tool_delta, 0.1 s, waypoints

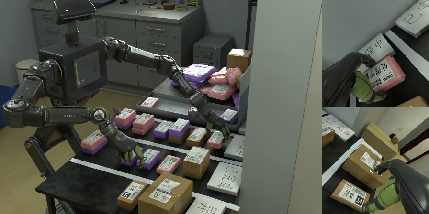R -135 887 1289, 7 100 -3, 90 -8 -44, 84, tips 15 -3 125, 24 96 126, 6 96 126, -10 40 66, -21 39 60. L 263 1032 1690, 7 100 -3, -89 8 44, 62, tips 15 -9 124, 24 -86 125, 6 -86 125, -10 -43 55, -22 -41 51. Base. Camera 1073, -1 45 89, 100 2 0

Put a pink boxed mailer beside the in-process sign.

R500500500500500502501t500499500i500500500m500500500r500500500l500500500 L501503518500500499486t502466493i499517498m500517497r500500500l501501501
